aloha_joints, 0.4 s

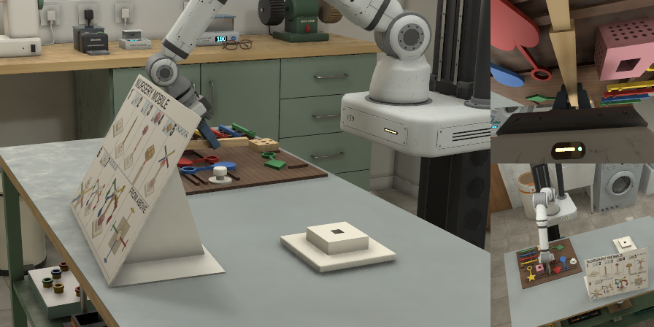R joints 19 53 93 -7 68 -8, 487 -174 847, -56 8 -83, -12 -99 -1, 17. Torso joints 538. Base. Camera 1359 1547 1338, -47 -84 -27, -87 49 1
[0.335, 0.931, 1.615, -0.116, 1.185, -0.141, 0.16, 0.538, 0.000, 0.000, 0.000]

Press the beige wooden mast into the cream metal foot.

[0.263, 0.717, 1.769, 0.007, 1.107, -0.362, 0.07, 0.538, 0.000, 0.000, 0.000]
